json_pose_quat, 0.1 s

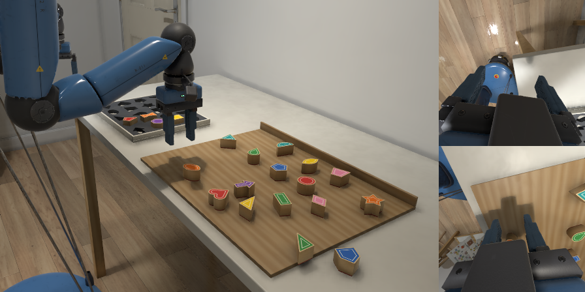R 341 -240 75, 0 1 -100, 98 -19 0, 44. L 355 447 68, 0 0 -100, 87 -50 0, 94. Base. Camera -227 -974 462, 63 66 -41, 73 -68 2
{"right": {"position": [0.341, -0.240, 0.075], "rotation": [0.002, -0.773, -0.635, -0.004], "gripper": 0.044}, "left": {"position": [0.355, 0.447, 0.068], "rotation": [0.001, 0.865, 0.502, 0.000], "gripper": 0.094}, "base": [0.000, 0.000, 0.000]}

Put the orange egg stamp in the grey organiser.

{"right": {"position": [0.322, -0.290, 0.073], "rotation": [-0.002, -0.692, -0.722, 0.000]}}
